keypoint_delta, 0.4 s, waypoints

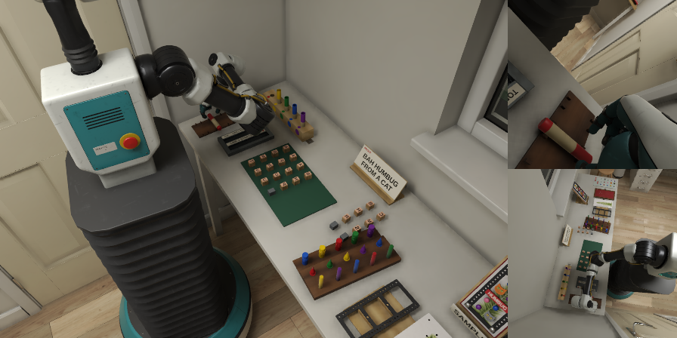R -237 1042 1259, -12 97 20, -87 0 -50, 23, tips 15 20 124, 15 74 125, 6 43 74, -10 40 66, -21 39 60. Base. Camera 1850, -5 74 67, 100 7 0

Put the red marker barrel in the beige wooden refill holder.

R498502498504501502497501498t500500500i500500500m500500500r500500500l499500499 B500500500
